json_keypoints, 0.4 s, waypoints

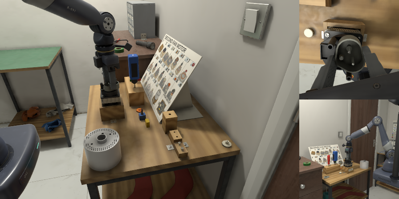R 439 236 151, 1 0 -100, 35 -94 1, 47. Base. Camera 435 -463 468, 20 85 -50, 97 -23 -1
{"arm": {"points": [437.8, 236.2, 271.3, 427.2, 267.1, 151.0, 451.1, 204.2, 151.6]}, "base": [0.0, 0.0, 0.000]}

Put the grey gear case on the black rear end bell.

{"arm": {"points": [437.7, 236.3, 264.5, 429.1, 262.4, 144.3, 449.3, 209.2, 144.7]}, "base": [0.1, 0.2, 0.000]}
